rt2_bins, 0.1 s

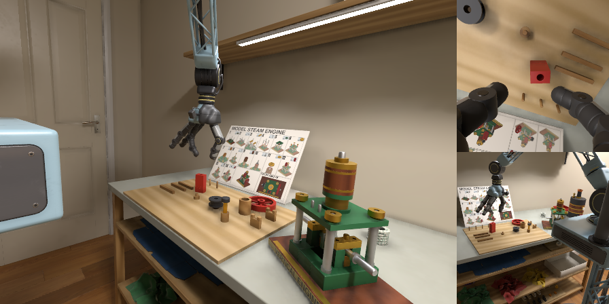R 679 271 970, -1 2 -100, -27 96 3, 50, tips 0 -41 176, 30 124 157, 0 32 177, -30 125 157. Camera 132 -349 1096, 73 66 -15, 68 -74 5

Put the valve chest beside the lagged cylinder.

0 129 131 121 129 128 131 176 128 125 129 128 130 126 128 136 130 128 129 126
